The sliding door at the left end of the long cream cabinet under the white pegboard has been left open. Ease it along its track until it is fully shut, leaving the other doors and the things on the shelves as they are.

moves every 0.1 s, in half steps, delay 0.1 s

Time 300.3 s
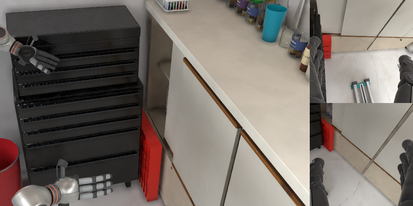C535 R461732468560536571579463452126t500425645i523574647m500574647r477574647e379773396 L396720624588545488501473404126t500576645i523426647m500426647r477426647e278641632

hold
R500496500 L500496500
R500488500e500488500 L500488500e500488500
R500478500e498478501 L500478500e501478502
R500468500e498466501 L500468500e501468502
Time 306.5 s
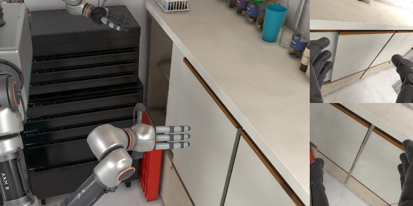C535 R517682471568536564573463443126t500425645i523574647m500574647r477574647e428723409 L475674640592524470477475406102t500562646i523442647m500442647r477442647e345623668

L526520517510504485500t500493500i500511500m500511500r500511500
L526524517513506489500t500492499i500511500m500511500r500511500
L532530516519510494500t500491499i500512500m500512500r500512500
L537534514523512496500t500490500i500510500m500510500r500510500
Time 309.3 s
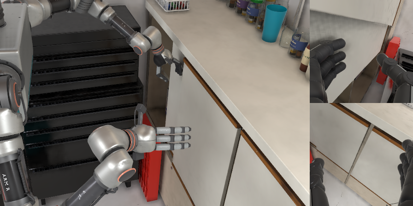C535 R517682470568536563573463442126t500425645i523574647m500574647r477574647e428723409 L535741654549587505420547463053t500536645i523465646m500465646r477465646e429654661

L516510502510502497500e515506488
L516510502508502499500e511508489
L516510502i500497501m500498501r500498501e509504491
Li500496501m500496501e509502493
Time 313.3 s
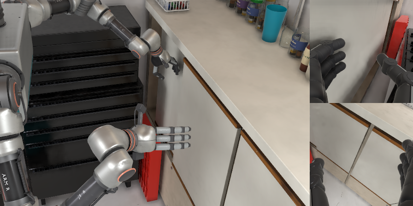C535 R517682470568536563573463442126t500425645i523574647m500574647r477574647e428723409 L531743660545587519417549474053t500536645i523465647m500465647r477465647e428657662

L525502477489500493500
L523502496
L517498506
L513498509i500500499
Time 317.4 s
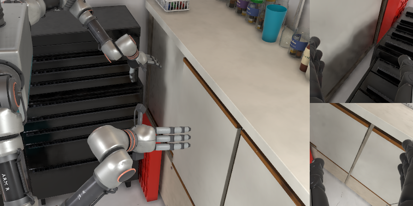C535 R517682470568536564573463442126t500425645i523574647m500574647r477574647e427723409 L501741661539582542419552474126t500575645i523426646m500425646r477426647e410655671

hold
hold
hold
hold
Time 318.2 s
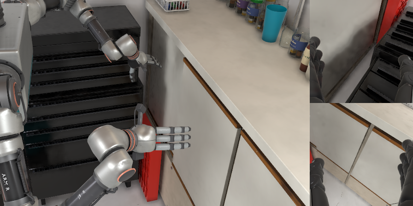C535 R517682470568536563573463442126t500425645i523574647m500574647r477574647e427723409 L501741661539582543419552473126t500575645i523426646m500425646r477426647e411655670

hold
hold
hold
hold
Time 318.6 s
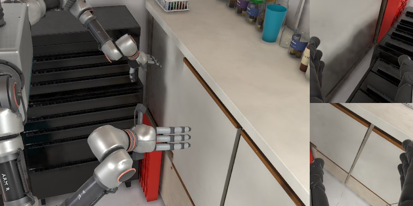C535 R517682470568536563573463442126t500425645i523574647m500574647r477574647e427723409 L501741661539582543419552473126t500575645i523426646m500425646r477426647e411655670

done
